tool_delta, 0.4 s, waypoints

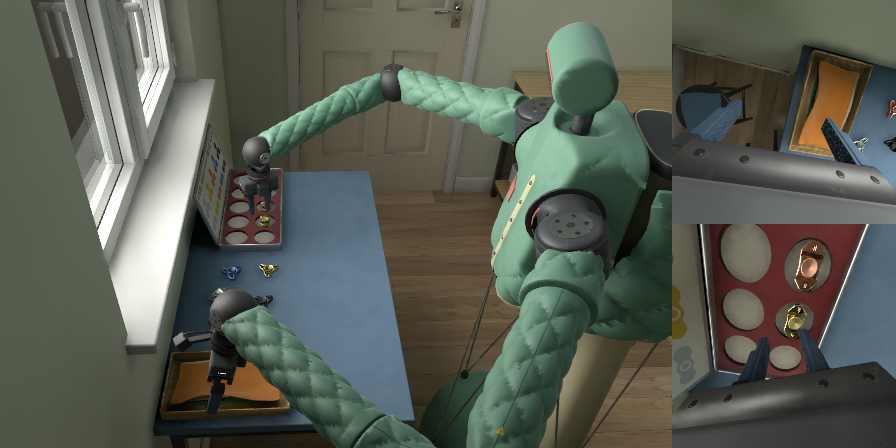R -212 1140 1495, -3 100 1, 89 2 46, 40. L -218 1005 739, -26 97 -1, -5 0 100, 110. Base. Camera 1217, 1 63 78, 100 -2 0

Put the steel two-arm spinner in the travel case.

R431459500504502453500 L500500500 B500500500
